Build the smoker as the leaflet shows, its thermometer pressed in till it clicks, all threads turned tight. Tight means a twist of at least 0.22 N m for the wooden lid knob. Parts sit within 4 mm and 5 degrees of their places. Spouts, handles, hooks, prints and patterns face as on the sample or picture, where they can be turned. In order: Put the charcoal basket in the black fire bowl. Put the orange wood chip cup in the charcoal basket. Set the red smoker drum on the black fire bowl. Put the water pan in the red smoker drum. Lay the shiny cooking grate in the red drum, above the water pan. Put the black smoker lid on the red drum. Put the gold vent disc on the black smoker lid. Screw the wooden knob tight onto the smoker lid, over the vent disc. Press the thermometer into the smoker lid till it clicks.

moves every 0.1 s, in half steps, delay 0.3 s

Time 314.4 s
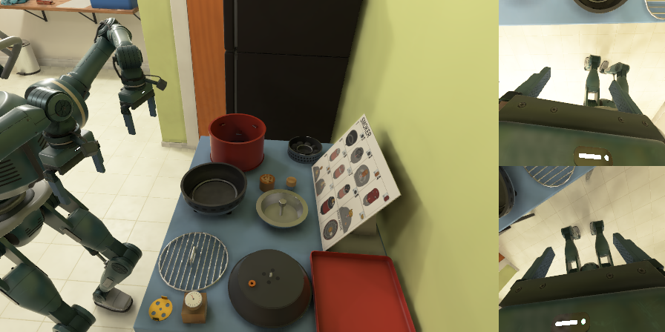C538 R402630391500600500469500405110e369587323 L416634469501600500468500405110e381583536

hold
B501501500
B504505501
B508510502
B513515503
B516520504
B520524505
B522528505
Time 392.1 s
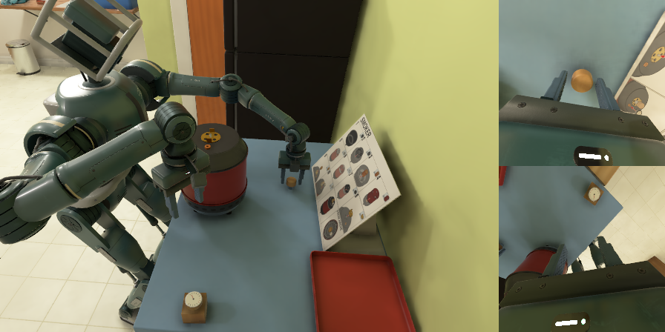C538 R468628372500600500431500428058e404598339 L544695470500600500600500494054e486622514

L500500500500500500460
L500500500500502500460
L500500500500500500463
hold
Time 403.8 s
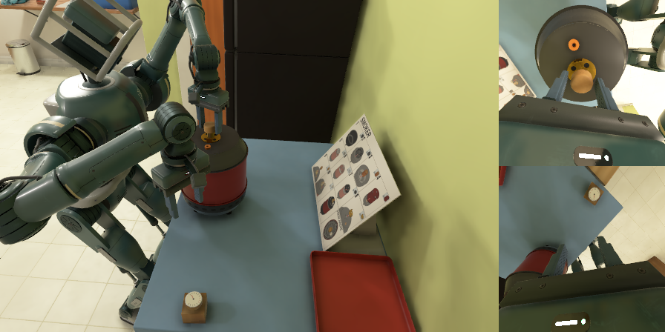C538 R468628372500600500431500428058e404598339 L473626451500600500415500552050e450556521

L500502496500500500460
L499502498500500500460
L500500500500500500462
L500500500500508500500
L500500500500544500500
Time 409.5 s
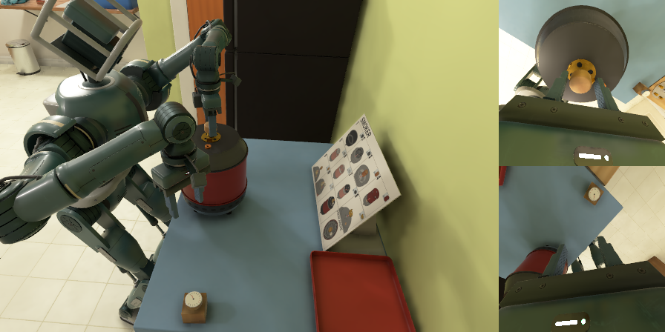C538 R467628372500600500431500428058e404597339 L473626451500600501538501407050e473578525

L500500500501396497500e475468497
L500500500501398497500
L500498500499398498500e470468495
L500500500500398500500
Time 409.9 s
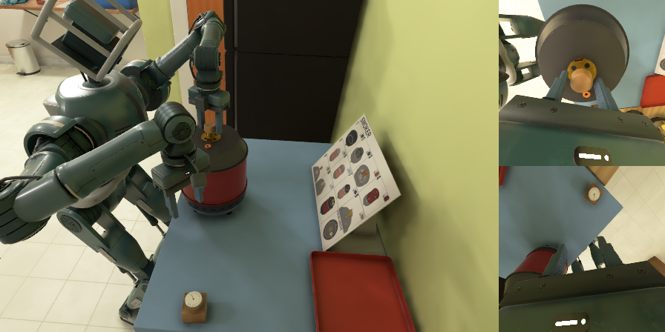C538 R467628372500600500431500428058e404598339 L473626451500600500588501452050e468573526

L500500500500396500500
L499500498499398498500e466468491
L498500501501398497500
L498498501502398499500
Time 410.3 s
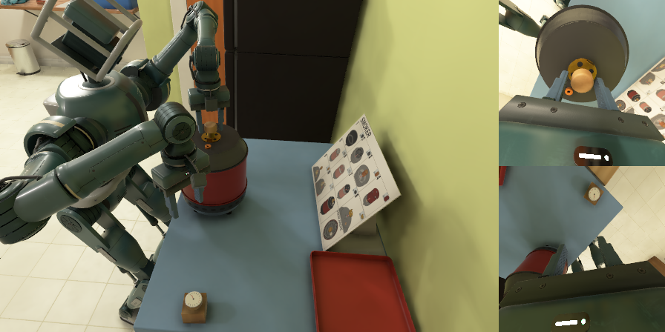C538 R468628372500600500431500428058e404598339 L473626451500600500593500537050e462566525

L500500500500398500500
L502500499499398498500e475482491
L500500500501398497500e490492496
L500500500500398500500e503502501
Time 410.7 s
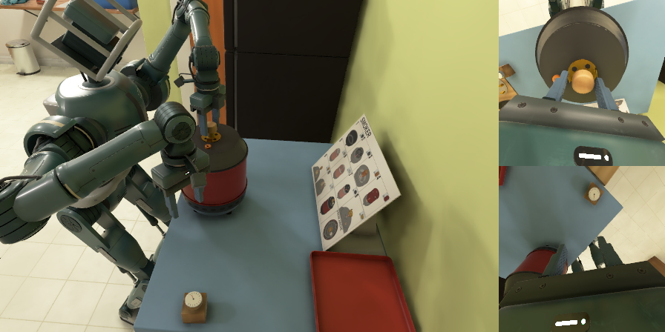C538 R468628372500600500431500428058e404598339 L473626451500600501540499591050e455559522

L500500500500398500500e503502501
L500500500502398499500e497498497
L500498500502396499500e497496497
L500500500499420498500
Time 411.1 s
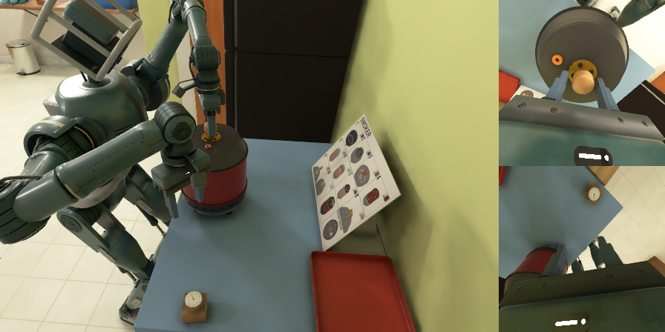C538 R468628372500600500431500428058e404598339 L473626451500600500465500594050e452557521

L500500500499462498500
hold
hold
hold
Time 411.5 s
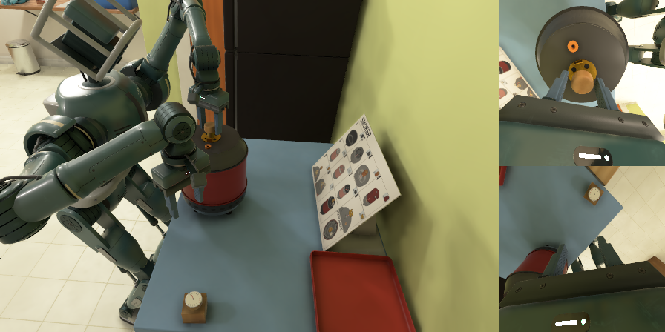C538 R468628372500600500431500428058e404597339 L473626451500600500415500553050e451556521

L500500500500500500460
L500500500500500500460
L500500500500500500460
L500500500500500500462
hold
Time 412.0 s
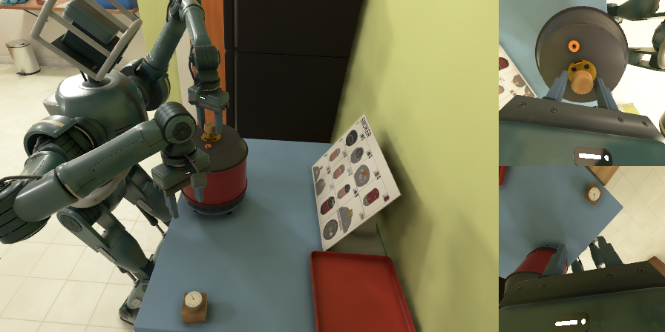C538 R468628372500600500431500428058e404597339 L473626451500600500415500552046e450556520

hold
L500500500500524500500
L500500500501566502500
L502500499501594502500
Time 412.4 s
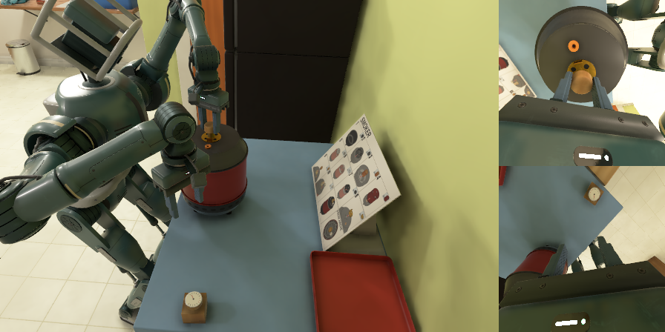C538 R468628372500600500431500428058e404597339 L473626451500600500415500552036e450556520

L502500499499602503500
L500502500499602503500
L500502500501602502500
L499502498501602502500
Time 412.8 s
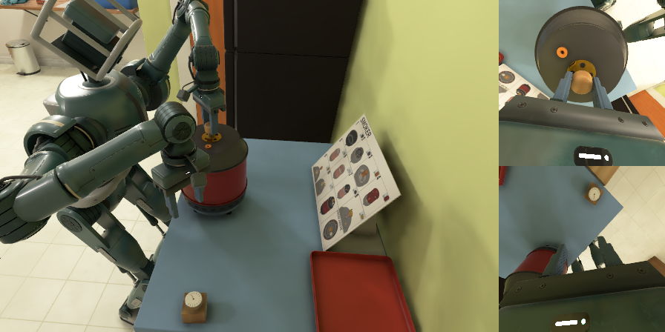C538 R468628372500600500431500428058e404597339 L473626451501600500452500588036e455559522

L499502498501602502500
L499502498501604502500e525528503
L501502497501604502500
L501502497501602502500
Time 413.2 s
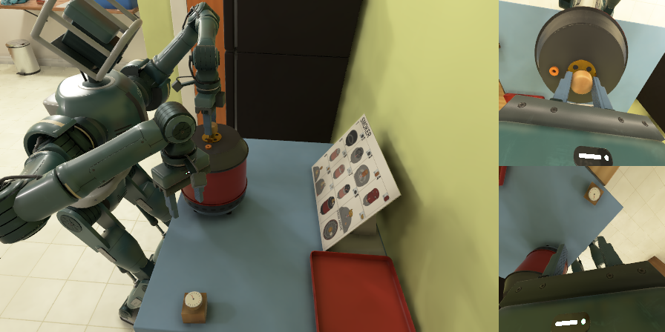C538 R468628372500600500431500428058e404597339 L473626451500600500527500596036e463566525

L500502496499602503500
L498502496499602503500e521528498
L498502496499602503500
L498502496499604503500
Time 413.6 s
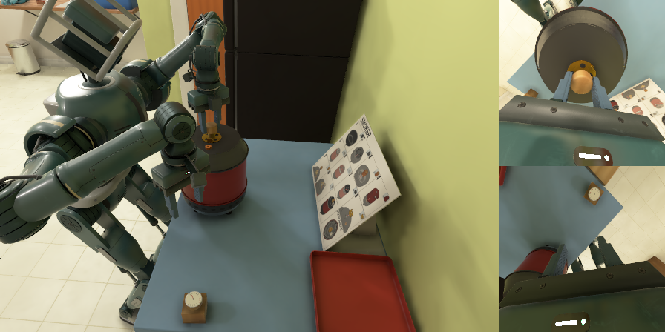C538 R467628372500600500431500428058e404598339 L473626451500600501587499549036e469573526

L498502496499604503500
L498502496500604504500e517526495
L498502494500602504500
L498502496500602504500
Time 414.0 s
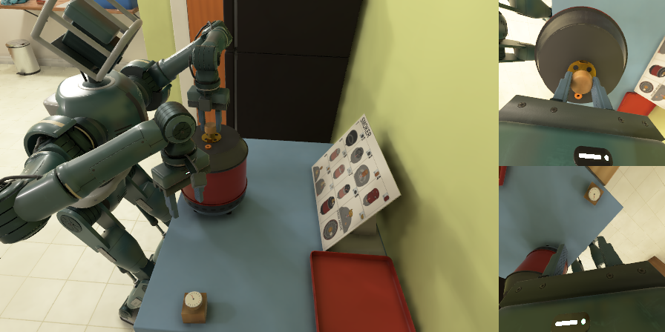C538 R468628372500600500431500428058e404598339 L473626451501600501596499474036e473580525

L498502496502604504500
L497502497502604504500e511524489
L497502497502602504500e501504493
L497502499503604503500e501502493
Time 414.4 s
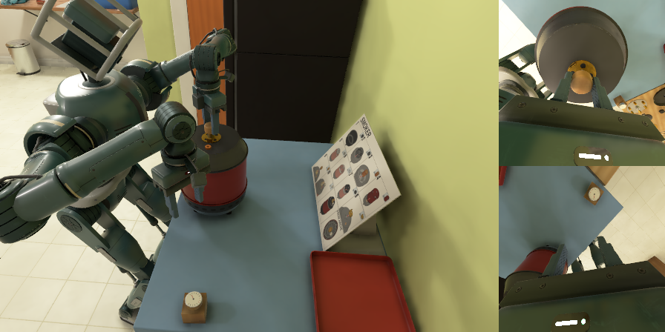C538 R468628372500600500431500428058e404597339 L474626451501600500550499414036e477585525

L497502499503604501500e501502493
L497502499503602501500e500500496
L498502501503602501500
L498502501503604501500e507516491
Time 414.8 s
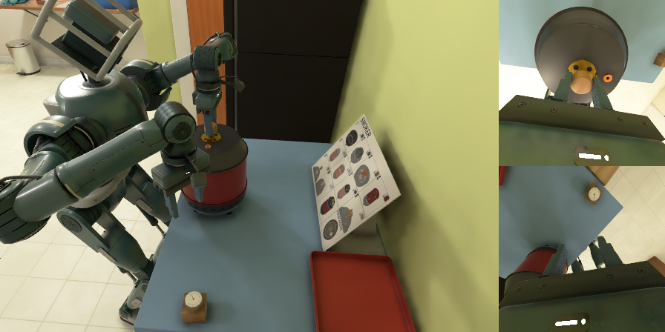C538 R468628372500600500431500428058e404598339 L474626451501600499474499403036e478589524

L498502501503604501500
L501502502502580499500
L501502502502538499500
L501502502502510499500
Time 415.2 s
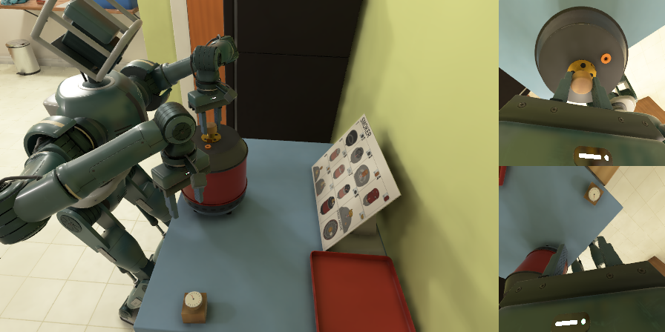C538 R468628372500600500431500428058e404598339 L473626451500600499419500441036e479591523

hold
hold
L501502502502500499514
hold
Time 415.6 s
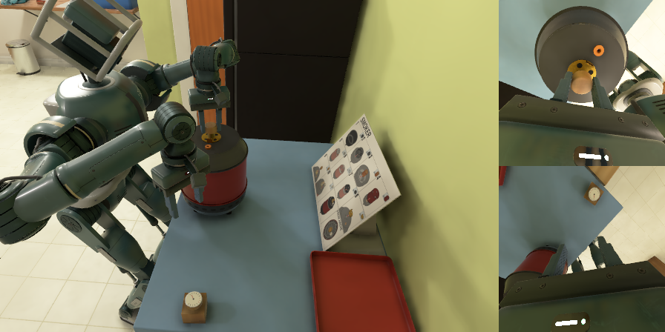C538 R467628372500600500431500428058e404598339 L473626451500600500404500474036e481593522

L500500500
hold
L499498498500476500500
L500500500500434500500e489472509
L500500500499408498500e478452516
